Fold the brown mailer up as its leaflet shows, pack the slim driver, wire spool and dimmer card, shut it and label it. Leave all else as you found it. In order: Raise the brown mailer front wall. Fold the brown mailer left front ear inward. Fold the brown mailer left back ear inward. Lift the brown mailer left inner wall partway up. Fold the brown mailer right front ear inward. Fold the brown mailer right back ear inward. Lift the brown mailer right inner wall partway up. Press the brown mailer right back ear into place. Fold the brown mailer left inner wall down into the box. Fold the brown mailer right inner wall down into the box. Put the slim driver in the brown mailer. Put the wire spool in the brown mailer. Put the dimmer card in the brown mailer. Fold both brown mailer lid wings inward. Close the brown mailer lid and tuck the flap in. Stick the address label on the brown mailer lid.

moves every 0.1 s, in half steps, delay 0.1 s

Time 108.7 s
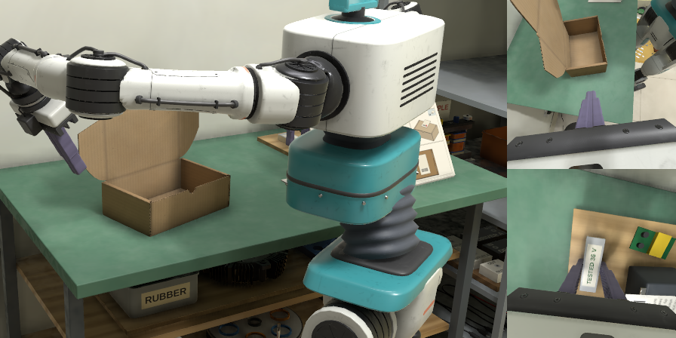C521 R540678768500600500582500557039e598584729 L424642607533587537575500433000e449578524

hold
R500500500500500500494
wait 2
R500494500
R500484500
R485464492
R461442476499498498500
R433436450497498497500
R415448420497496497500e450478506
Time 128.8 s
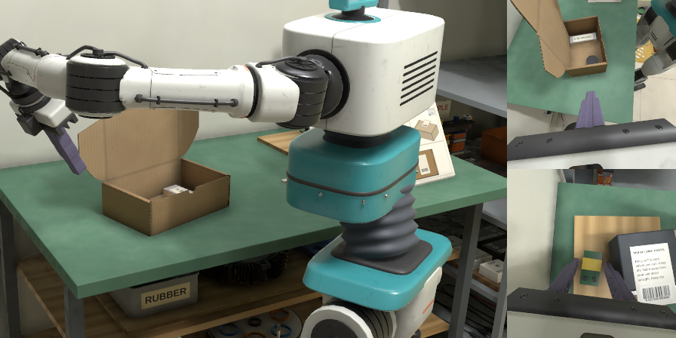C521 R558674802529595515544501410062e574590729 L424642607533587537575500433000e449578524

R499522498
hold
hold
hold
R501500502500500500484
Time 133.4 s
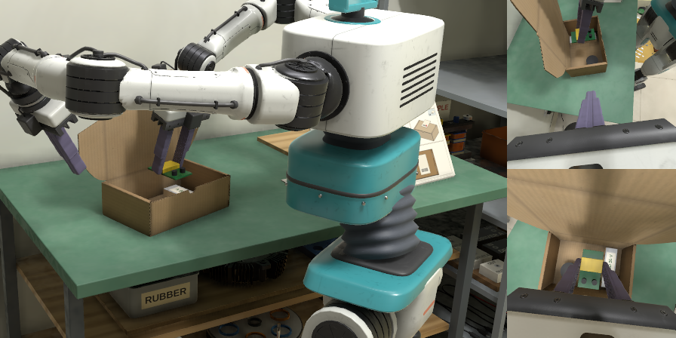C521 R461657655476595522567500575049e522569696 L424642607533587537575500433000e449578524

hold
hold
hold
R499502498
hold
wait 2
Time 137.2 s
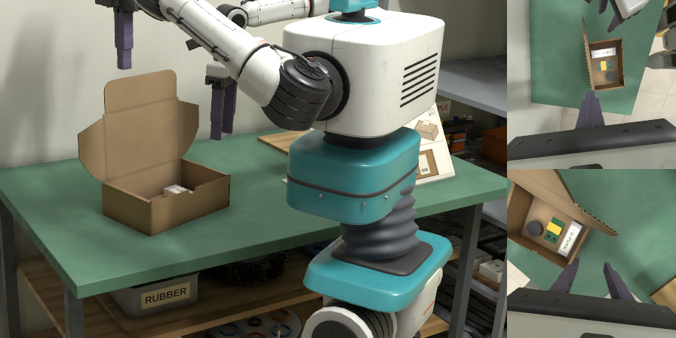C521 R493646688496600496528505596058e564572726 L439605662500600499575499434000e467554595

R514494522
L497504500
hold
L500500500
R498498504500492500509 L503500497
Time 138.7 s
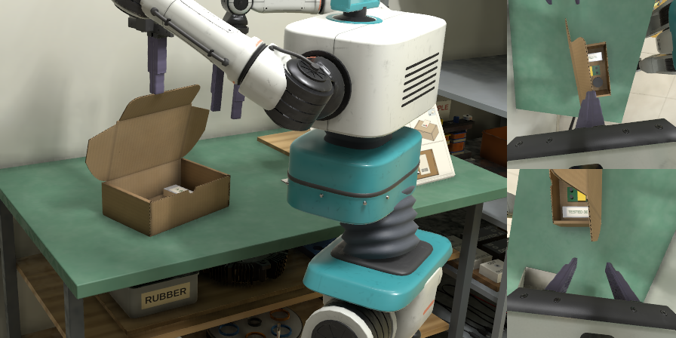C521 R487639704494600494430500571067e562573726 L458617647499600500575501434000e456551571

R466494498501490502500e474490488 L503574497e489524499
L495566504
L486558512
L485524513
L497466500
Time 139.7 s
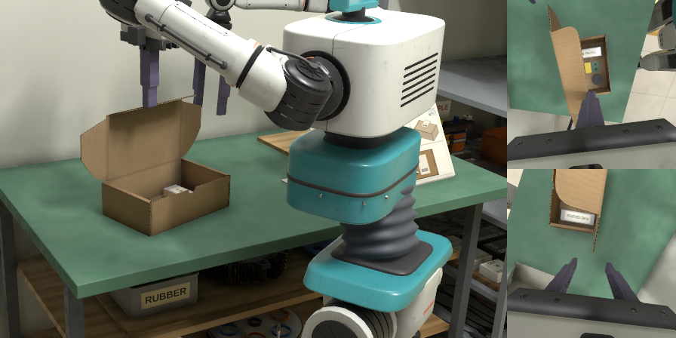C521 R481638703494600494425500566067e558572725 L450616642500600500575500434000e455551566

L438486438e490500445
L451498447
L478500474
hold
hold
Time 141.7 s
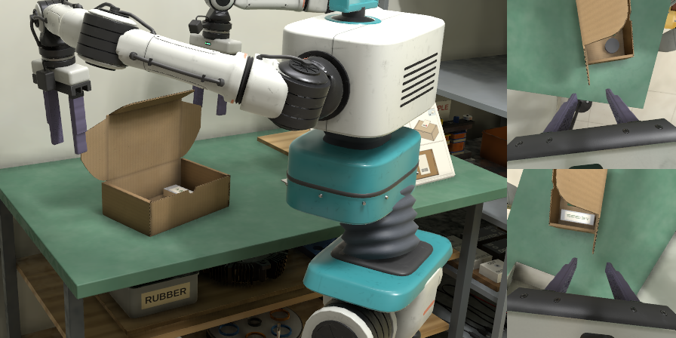C521 R481638704494600494425500566067e557572724 L414638628506600507575500434068e447568560

R456500520 L476500542
R458498513 L484500540
R470498499 L497498530
R485500492 L506500516
R497500487 L511500504
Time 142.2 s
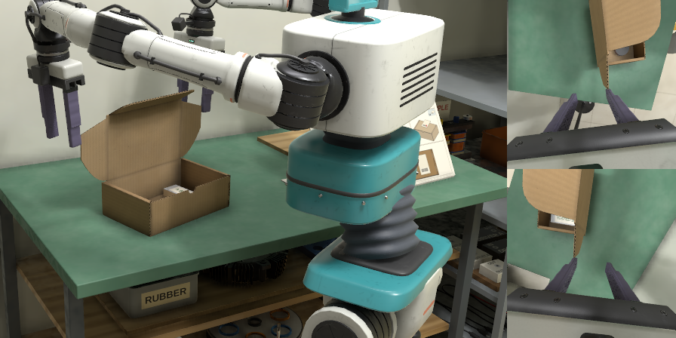C521 R471638706495600493425500566067e549573720 L410638637506600506575500434068e449570572

R502500485 L518500500
R507500478 L523498496
R510500475 L527500495e496486474
R512500471 L530500495
R511500467 L536500495
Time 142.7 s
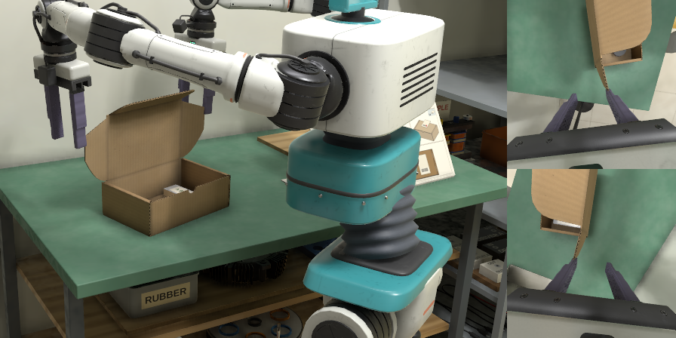C521 R473638703495600495424500565067e551572721 L413638635504600506574501433068e448568565

R508500464e507492502 L538498498
R505500464 L541500501
R501502462 L541500504
R497502460 L541500507
R493502458 L540502513
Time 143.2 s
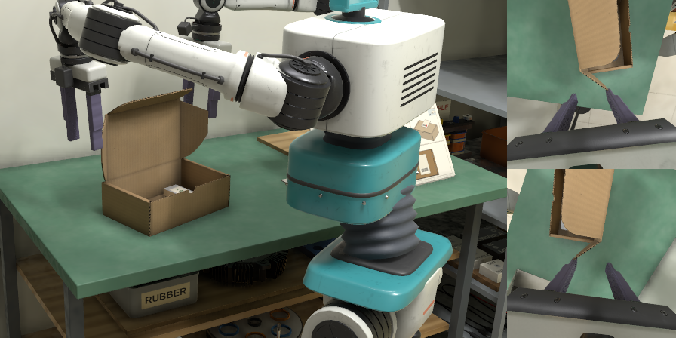C521 R476638694494600494425500566068e550571721 L423638634505600506574500433068e448566560

R489502460 L540502518
R481502460 L537500524
R478500466 L532500525
R484500479 L520500517
L508500506
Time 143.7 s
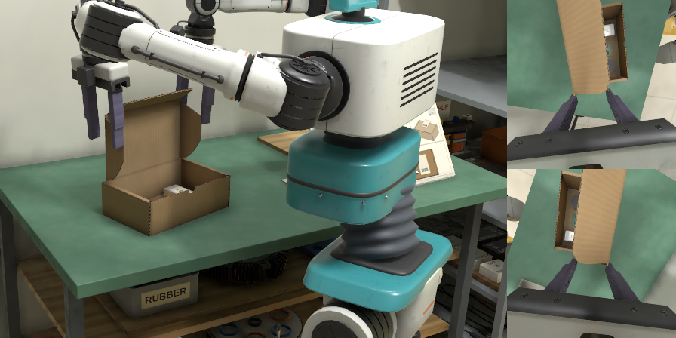C521 R472638684495600494425500566067e544571717 L432638639505600506575500433068e448565562

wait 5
R500498500
hold
hold
hold
R497500497500492500500 L501500504500510500500e502496506
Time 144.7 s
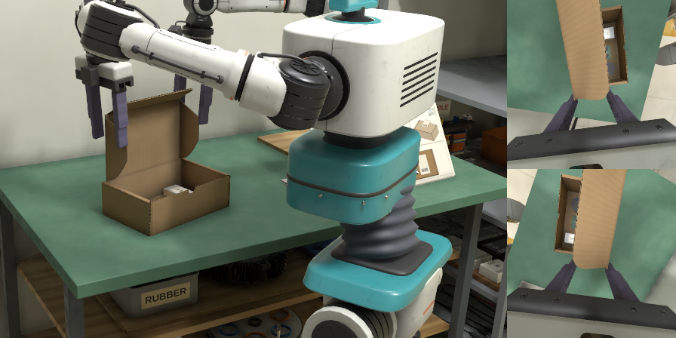C521 R471638683494600494425500566067e544571718 L433638639505600507575500434068e448565562

R495500497501482502500 L502500509501520502500e502496509
R493500495501478502500 L504500510501522502500e502500509
R493500495501478502500 L505500509501522502500
R495500494500476503500e497494497 L505500509501524502500
R493498492500476503500e497494497 L507498508503524500500
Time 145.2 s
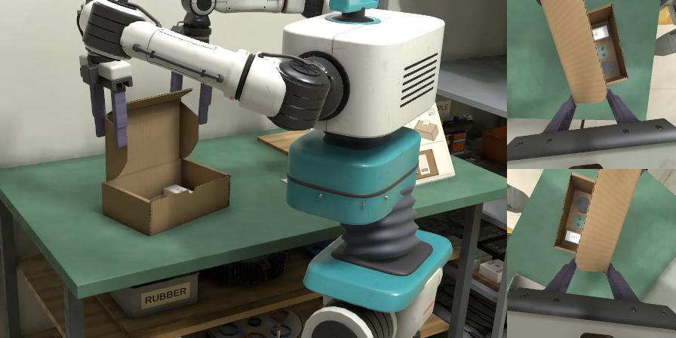C521 R470637682494600494414498552067e543571717 L434638641505600506561501421068e449565565

R495498491501476502500 L507498508503524500500
R495498491501476502500 L507498505503522503500
R498500489504478505500 L511500501504520505500
R504504486508482509500 L516504497507518508500
R512510484512490514500 L519510491512512514500
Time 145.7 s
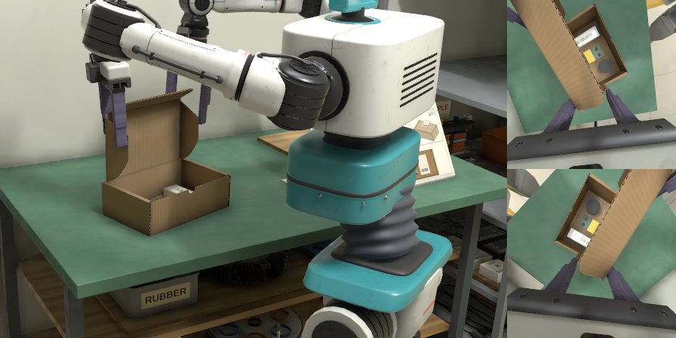C521 R469637680492600495405494531068e542571716 L436638642504600508543505410068e448565563

R520518483516498518500 L522518486516504518500
R518524481518500521500 L521524482519500518500e497490439
R517526483518500521500 L518528481519500518500e498494443
R517530483517500520500 L517532483517500520500
R517532486517500520500 L517534486517500520500
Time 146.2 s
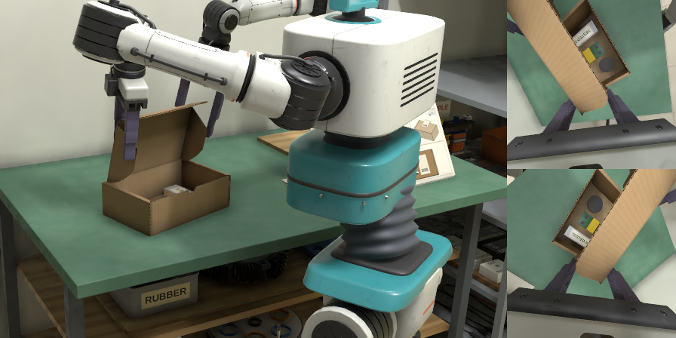C521 R474643675474596511407472525068e546570719 L441643638486596524536528411068e447564547

R514534488518500521500 L514534488517500520500
R511532491519500518500 L512534489516500518500
R512534495511500512500 L509536489511500512500
R513534499504500505500e496510498 L502538487504500505500
R510530505 L496536490500500500500
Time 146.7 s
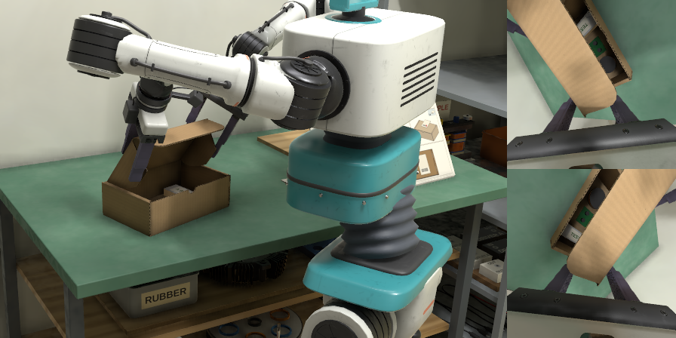C521 R478652673459588524413454520068e544573718 L444651635470588538530546417068e447569540

R505522506500500500500 L492532491
R502512506 L493530495
L497530497
L499522498e498502510
hold
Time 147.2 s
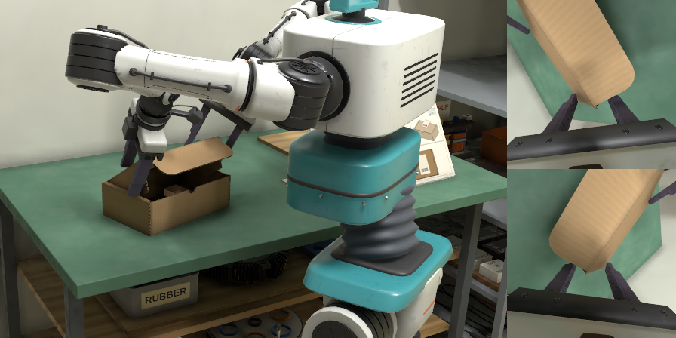C521 R479655674459588524414454520067e545574718 L443657634470587539530547417068e446572540

hold
hold
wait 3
R496500501
hold
hold
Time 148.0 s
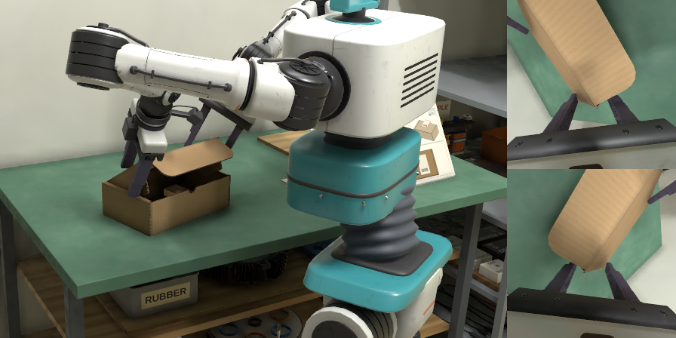C521 R479655674459588524414454520067e545574718 L443657634470587538530547417068e447571540

hold
R514484495489508502500
R531462489476518503500
R549436484461526504500
R559420473451532505500
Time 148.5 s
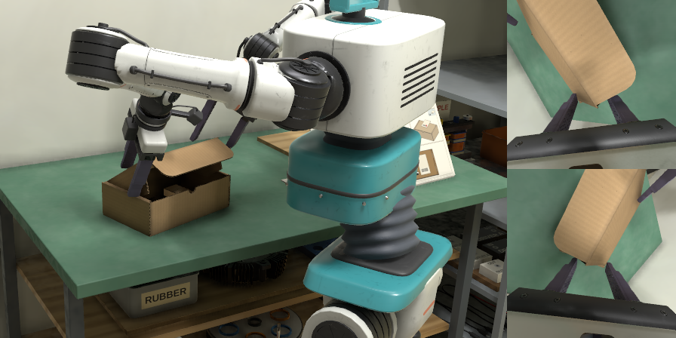C521 R485647671459590514418457538067e554573723 L443657634470587538530547417068e447571540

R538426456454530505500
R504446438463524503500e506482498
R466472424479514500500 L499516498499500498500
R439494418492506499500
R428508417
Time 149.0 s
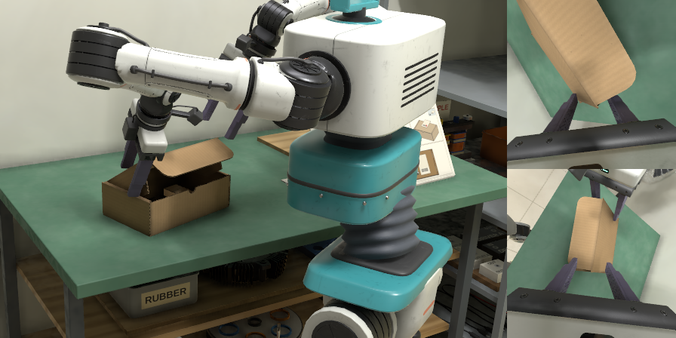C521 R484635654457590497429469563067e551569720 L443657634470587538530547417068e446571540

R433514429
R450532458
R470550487e473520484
R478550506
R482538513
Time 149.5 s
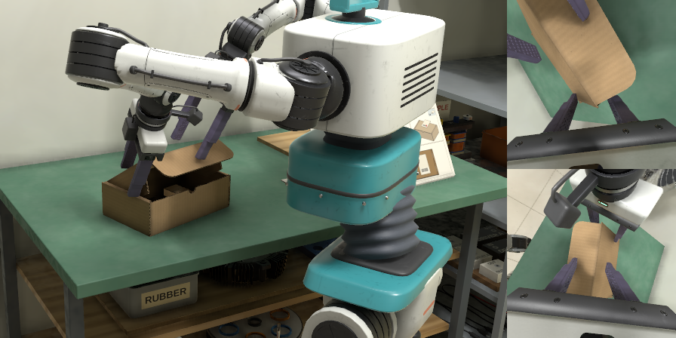C521 R472644644458591497429469563067e536572712 L443657634470588538530547417068e447571540

R482532519
R477530523
R474528525
R474522525
R483514517
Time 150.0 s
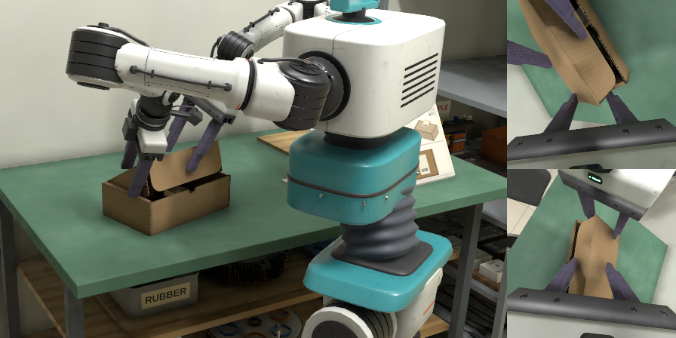C521 R466651649458590496429469563068e536577713 L443657634471588538530546416067e446571540

R491506508
hold
R495502504
R495504504
R497510503 L496516498495500494500
R497516503 L494518500489500488500
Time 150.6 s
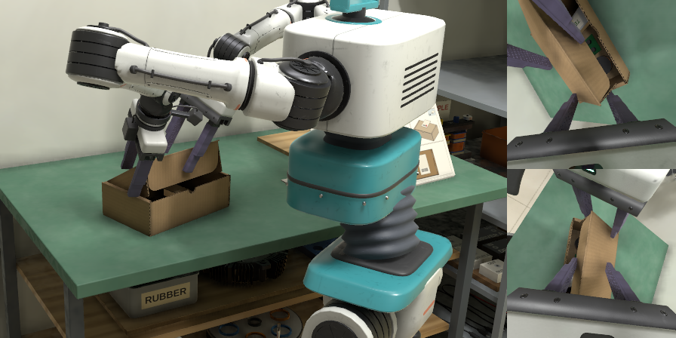C521 R466652650458591496429469563068e536578713 L443657634471588537530546416067e446571541

R498522501 L494520500487498485500
R498524501 L494522500484498485500
R498524501 L494522500484500485500
R498522501 L494522500484500485500
R500520500 L496522498485500486500
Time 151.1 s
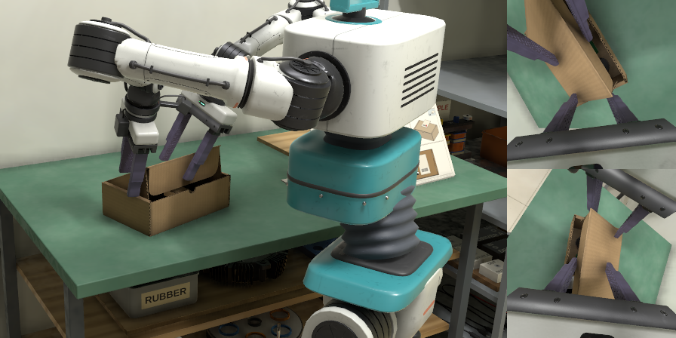C521 R466657650457590497429468563068e536581713 L443659635485595526536530411068e446570547

R503510497 L496522498485500486500
R510474494 L496524498484498485500
R520440496e512458505 L496526498483498483500
R530436522 L497528497481500485500e500514543
R536454551 L497528497481500485500e501512544
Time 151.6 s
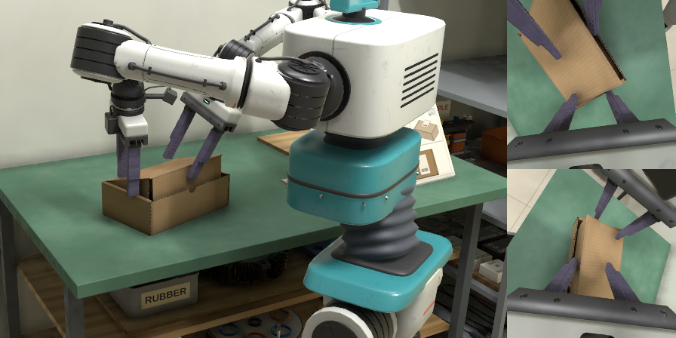C521 R469650649457590497429468563067e540575715 L442661635499599515539514409067e446573555

R542470567 L497524497484500488500
R543476571 L497524497486500491500
R542478570 L497522497492500494500
R538480565 L497518497
R523490541 L497508497
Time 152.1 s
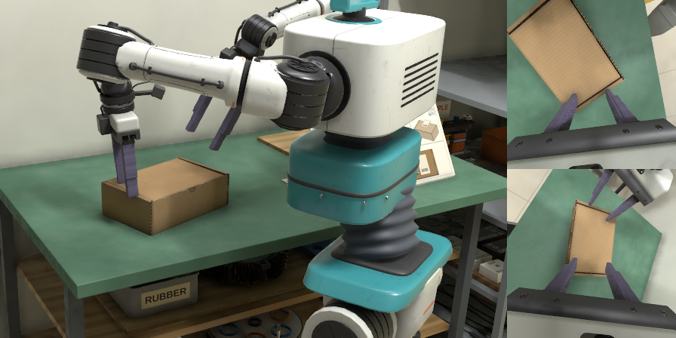C521 R481642667457590496429468563067e562574726 L442662635508600505539501408067e446575560

L497496497498500501500
L497478497501500502500
L497458500501498502500
L500438500
R501500502 L501434502500500500500e506464495
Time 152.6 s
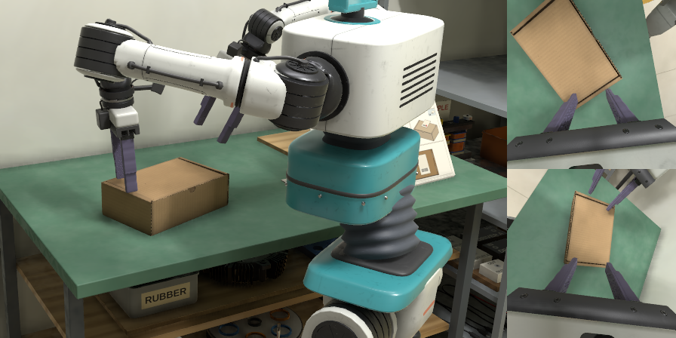C521 R483641671457590497429469563067e564574727 L442656634507600505540502408068e446571558

L501458502
L500488500
L500500500
hold
L500500500
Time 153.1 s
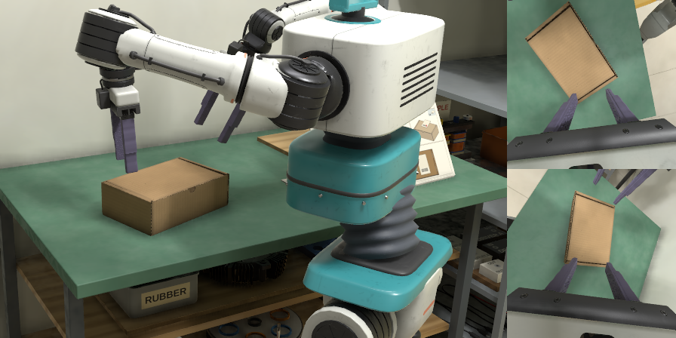C521 R483641671457590497429469563067e564573727 L442649635507600505540502408068e447567558

hold
hold
R502500499
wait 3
R507506529503510492463 L496500501500488497460
R517512562510524481500 L493498501500474494460
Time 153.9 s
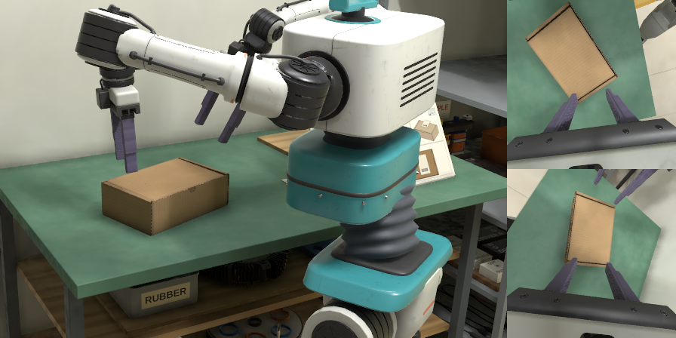C521 R484641671458591497429469563067e565573727 L442649635507600505541502409068e447568558

R535518595516536470500e492482494 L489498502502458490460
R551524617523546459500e486478493 L487496503504446486500
R569524625525552452500e478484490 L484496503502440485460
R584524623528554449500e477492491 L483496504502438485460
R591522625530556458500e485502495 L483496504504440486500
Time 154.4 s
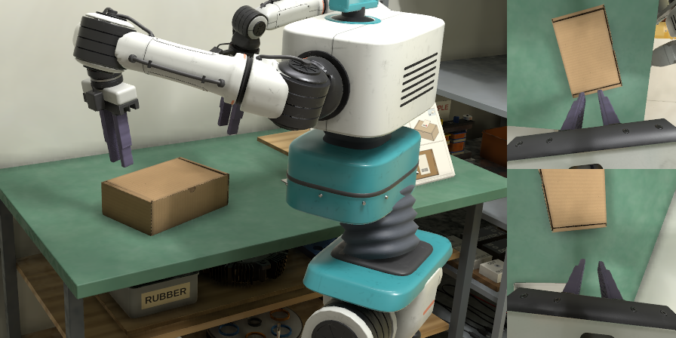C521 R497647700496597524450477583030e561570725 L438648635514598513577497437028e447569554

R591522625533558468500e498508501 L484494503502446487500
R588520622535558480500e514510507 L491496502502466493500
R584518618536556493500e530510511
R587516612537554500500
R589514605538554504500
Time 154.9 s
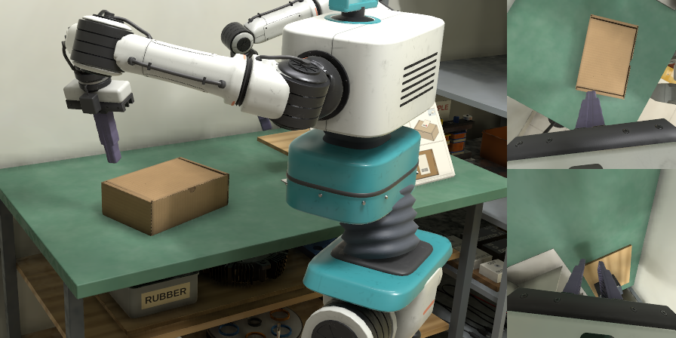C521 R521652733533584543492457590030e567572727 L436647636516597520593492465000e446569552

R592514600541554507500
R596514592542552509500
R599510581542548509500e548512506
R599506571541546507500
R587502557536540505500
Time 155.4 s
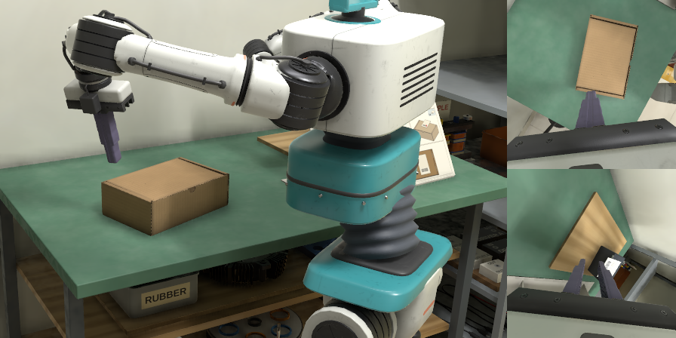C521 R547655758551569551535429561030e581577730 L436647636516597520593492465000e446569552

R571502542530530503500
R541500523515516502500
R514500507506506500500
hold
hold
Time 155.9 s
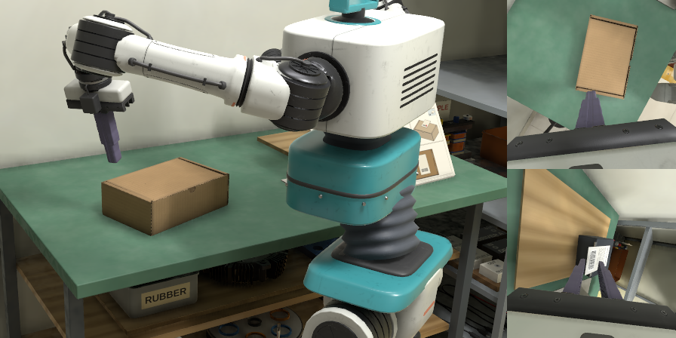C521 R559656766560562551547421540030e586579730 L436647636516597520593492465000e446569552

R508510506
R517518514
R520522517497498500500
R517518517
R511500509
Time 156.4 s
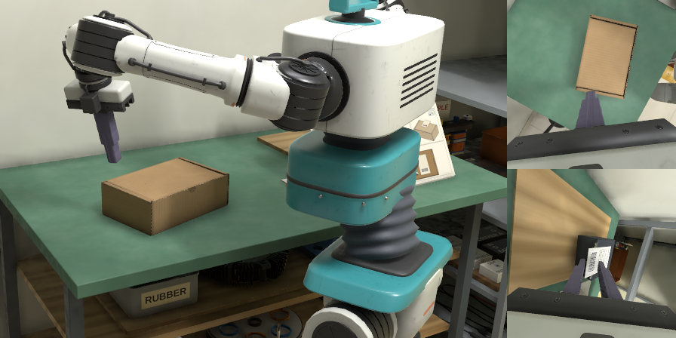C521 R563659769560562551546421541030e588581730 L436647636516597520593492465000e446569552

R504484502
R499482498
R497488500
hold
R500498500
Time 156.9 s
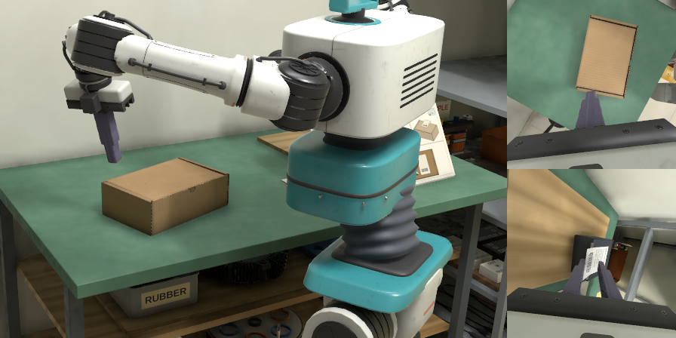C521 R563656770559562551547422541030e590580730 L436647636516597520593492465000e446569552

hold
hold
R500500500502500499469
hold
R500500500500500500500
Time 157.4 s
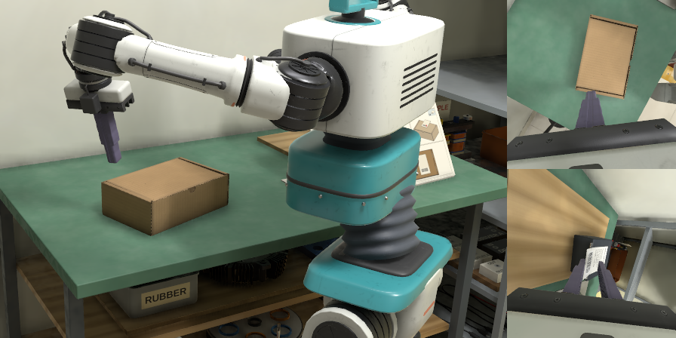C521 R563656770560561552546421541030e590580730 L436647636516597520593492465000e446569552

hold
hold
hold
hold
hold
R500498500
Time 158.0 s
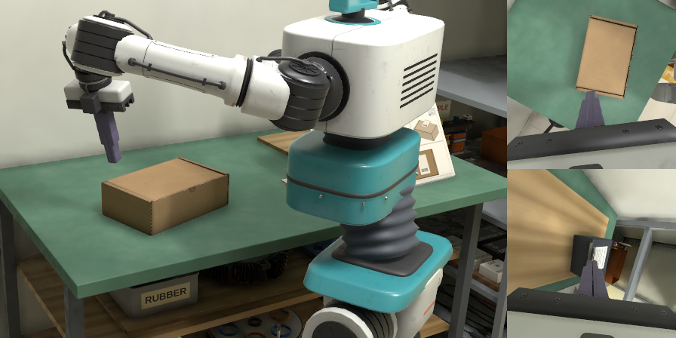C521 R564656770560562552546421540000e590580730 L436647636516597520593492465000e446569552

R501486502
R504472502e514486498
R507458505497500503500e526480496
R507446505494500505500
R507432505492500509500
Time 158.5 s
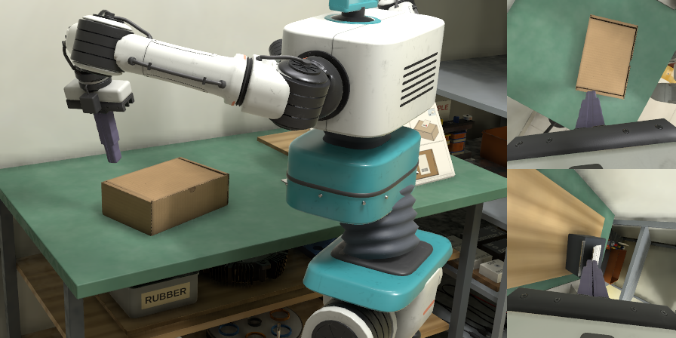C521 R565647771558564550548423542000e595577729 L436647636516597520593492465000e446569552

R497428503489496512500
R447448485491480511500
R392472461494462508500
R366482450497454508500e440470504
R365484445497454508500
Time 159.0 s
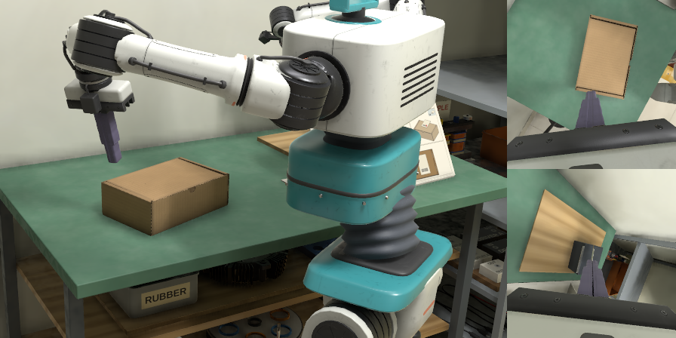C521 R546635764538573557543432559000e594572729 L436647636516597520593492465000e446569552

R371484440495452507500
R374484432495450504500
R379484419495450504500e438472493
R387486410497450503500e437470489
R398488401498448501500e441476487
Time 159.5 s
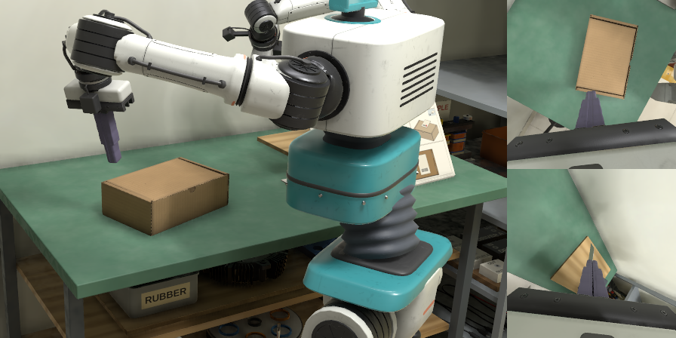C521 R512630744507576565513435575000e576565727 L436647636516597519593492465000e446569552

R408490392499446498500e440478483
R419492382500446494500e433478478
R429496379503446492500e428478472
R439498372508444491500e424478465
R447496372513446491500e417478456
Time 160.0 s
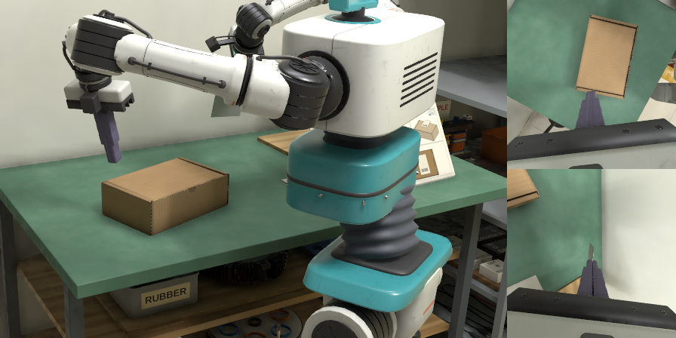C521 R491628711478574563471433568000e557558720 L436647636516597519593492465000e446569552

R435480389525454502500e406480441
R417470408532466515500e402482427
R413494406517476517500e409500428
R419526398496480511500e423520439
R439544391486478502500e441528453
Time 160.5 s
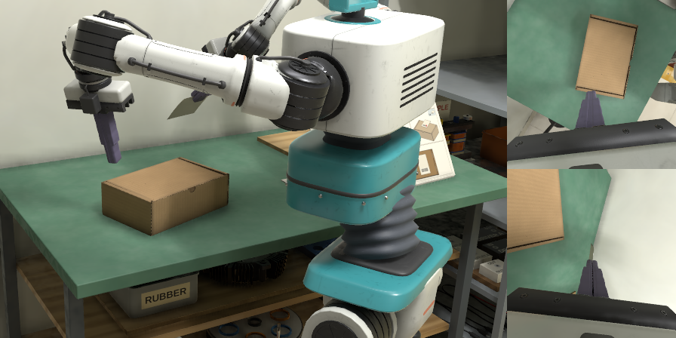C521 R470627682453561564459421545000e531557702 L436647636516597519593492465000e446569552

R461548388483474496500e456528464
R479542396483474493500e468526472
R487532415486478491500e479518482
R493518453492486494500e489508488
hold
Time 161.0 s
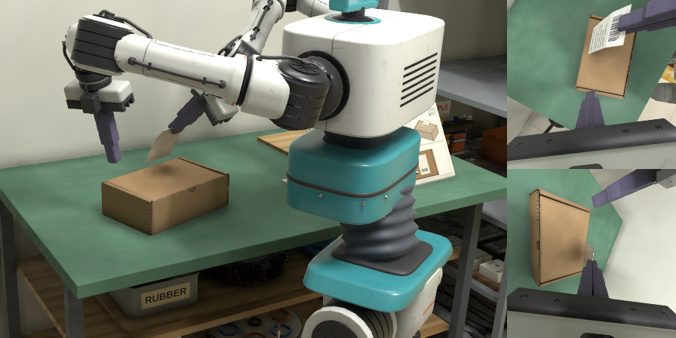C521 R464637658446571546445429545000e523563694 L436647636516597520593492465000e446569552

hold
R501500502
R500504500
R501518502498502501500
R504532502
